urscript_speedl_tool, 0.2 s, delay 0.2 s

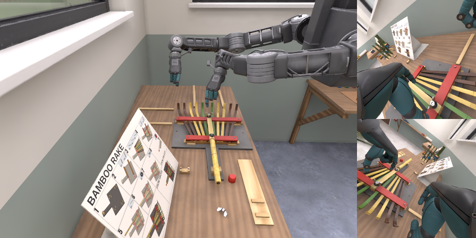R -6 469 1091, 0 100 0, -4 0 -100, 25, tips 16 19 106, 16 75 108, 6 43 74, -10 40 66. L 166 512 981, 1 100 0, 49 -1 87, 53, tips 15 0 124, 15 -93 125, 7 -44 74, -10 -40 66. Base. Camera 650, 0 54 84, 100 0 0

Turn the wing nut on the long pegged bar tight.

speedl(in_tool([0.000, 0.000, 0.000, 0.00, 0.00, 0.00]), a=5) # right
rq_move(189) # right
set_thumb([0.000, 0.000, 0.000]) # right
set_index([0.000, 0.000, 0.000]) # right
set_middle([0.000, 0.000, 0.000]) # right
set_ring([0.000, 0.000, 0.000]) # right
speedl(in_tool([0.000, 0.000, 0.015, 0.00, 0.00, 0.00]), a=5) # left
rq_move(121) # left
set_thumb([0.004, -0.013, -0.004]) # left
set_index([-0.001, 0.018, -0.017]) # left
set_middle([0.000, 0.000, 0.000]) # left
set_ring([0.000, 0.000, 0.000]) # left
set_base([0.000, 0.000, 0.00])
